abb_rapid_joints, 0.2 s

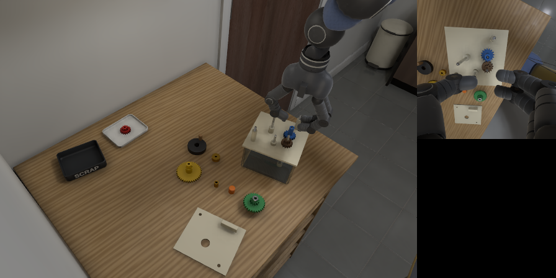R joints 139 36 -122 131 -65 28 -13, 566 -162 191, 1 0 -100, -98 -22 -1, 29, tips 0 -27 159, 15 25 160, -15 25 160. Torso joints 592. Base. Camera 386 428 754, 41 -53 -74, -77 -63 3
MoveAbsJ [139.4,36.3,-122.3,130.9,-64.7,28.3,-12.9], vmax, fine, tool0;
g_MoveTo 28.9;
Set_thumb [0.0,-26.6,158.5];
Set_index [15.2,24.7,159.9];
Set_middle [-15.2,24.8,160.1];
Set_torso [592.0];
Set_base [0.0,0.0,0.0];

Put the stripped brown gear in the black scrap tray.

MoveAbsJ [138.8,36.3,-122.5,131.2,-64.6,27.5,-12.7], vmax, fine, tool0;
g_MoveTo 28.4;
Set_thumb [0.0,-26.5,158.5];
Set_index [15.2,24.8,159.8];
Set_middle [-15.2,24.9,160.0];
